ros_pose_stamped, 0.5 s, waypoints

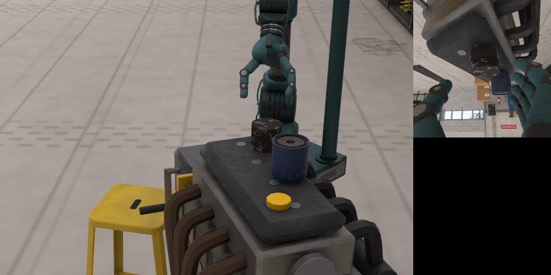R 490 362 1246, 49 38 -78, -60 80 1, 94, tips 0 -58 145, 35 55 147, 12 55 147, -12 55 147, -35 55 147. Camera 1616 1356 1803, -62 -67 -41, -73 68 0
pose: {position: {x: 0.4902, y: 0.3618, z: 1.2462}, orientation: {x: -0.296, y: 0.897, z: 0.109, w: 0.311}}
gripper: {position: 0.0941}
thumb: {thumb_x: 0.0000, thumb_y: -0.0575, thumb_z: 0.1446}
index: {index_x: 0.0345, index_y: 0.0547, index_z: 0.1469}
middle: {middle_x: 0.0115, middle_y: 0.0547, middle_z: 0.1469}
ring: {ring_x: -0.0115, ring_y: 0.0547, ring_z: 0.1469}
little: {little_x: -0.0345, little_y: 0.0547, little_z: 0.1469}

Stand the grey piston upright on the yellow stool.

pose: {position: {x: 0.4989, y: 0.3736, z: 1.2377}, orientation: {x: -0.306, y: 0.888, z: 0.111, w: 0.324}}
gripper: {position: 0.0950}
thumb: {thumb_x: 0.0000, thumb_y: -0.0582, thumb_z: 0.1443}
index: {index_x: 0.0345, index_y: 0.0552, index_z: 0.1468}
middle: {middle_x: 0.0115, middle_y: 0.0552, middle_z: 0.1468}
ring: {ring_x: -0.0115, ring_y: 0.0552, ring_z: 0.1468}
little: {little_x: -0.0345, little_y: 0.0552, little_z: 0.1468}
